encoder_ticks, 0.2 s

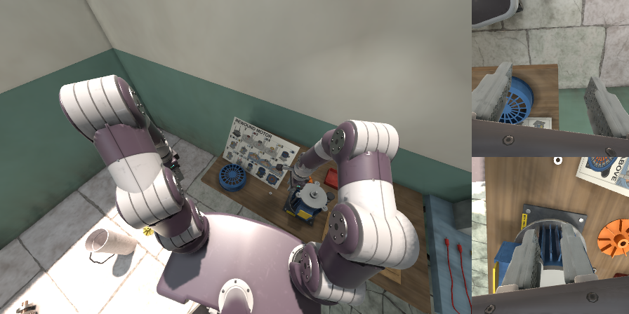R joints -6 21 39 101 1 18 90, 395 -150 201, 1 0 -100, 99 11 1, 26. L joints 43 6 25 122 1 26 -71, 269 379 297, 1 0 -100, 47 88 0, 80. Torso joints 849. Base. Camera 11 21 914, 55 16 -82, 27 -96 0
1976,2289,2490,3198,2055,2252,3067,26,2532,2115,2336,3439,2058,2347,1235,80,849,0,0,2048

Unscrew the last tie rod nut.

2070,2206,2477,3263,2043,2290,3284,26,2531,2115,2336,3440,2057,2346,1237,80,849,0,0,2048
